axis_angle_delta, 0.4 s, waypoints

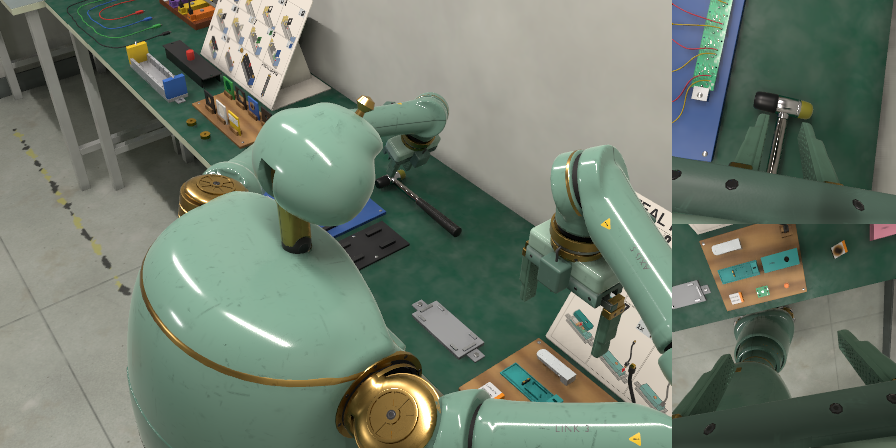R 346 -224 329, 0 0 -100, 0 -100 0, 110. L 619 465 60, 2 47 -88, 100 -3 1, 32. Base. Camera -247 -644 1041, 41 66 -63, 83 -56 -4

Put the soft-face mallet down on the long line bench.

right position: 0.0 0.0 0.0
left position: 0.1 0.3 -4.4; rotation: -0.13 0.10 -0.99 0.5
base: 0.0 0.0 0.0
